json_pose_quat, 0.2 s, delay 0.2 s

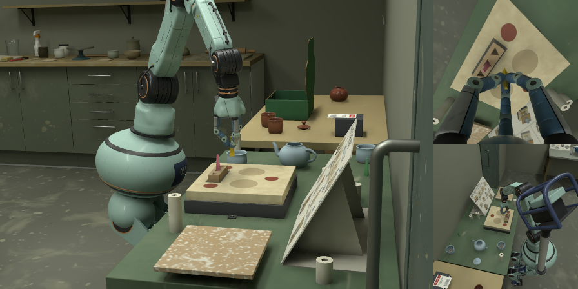R 293 -289 931, 1 12 -99, 99 11 2, 1, tips 0 -9 146, 7 4 146, -8 4 147. Base. Camera 681 -2031 1362, -24 94 -24, 97 24 -3
{"arm": {"position": [0.293, -0.289, 0.931], "rotation": [0.037, -0.667, -0.743, -0.045], "gripper": 0.001, "thumb": [0.000, -0.009, 0.146], "index": [0.007, 0.004, 0.146], "middle": [-0.008, 0.004, 0.147]}, "base": [0.000, 0.000, 0.000]}

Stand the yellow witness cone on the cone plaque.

{"arm": {"position": [0.257, -0.340, 0.910], "rotation": [0.032, -0.701, -0.711, -0.041], "gripper": 0.000, "thumb": [0.000, -0.002, 0.143], "index": [-0.004, -0.002, 0.140], "middle": [0.002, -0.003, 0.141]}}
